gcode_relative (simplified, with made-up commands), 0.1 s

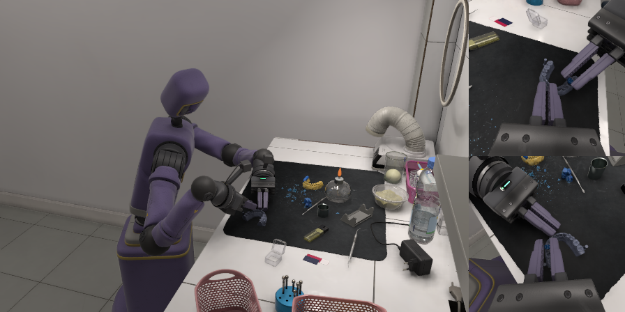R 338 -317 42, 68 46 -57, 56 -83 0, 9. L 375 -300 26, -10 -91 -40, -99 11 0, 4. Camera 271 -1286 643, 2 91 -42, 100 -4 -2

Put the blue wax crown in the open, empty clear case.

T1 G91 G1 X0.0 Y0.0 Z0.0 A0.0 B0.0 C0.0 S6.8
T2 G91 G1 X0.0 Y0.0 Z0.0 A0.0 B0.0 C0.0 S0.0
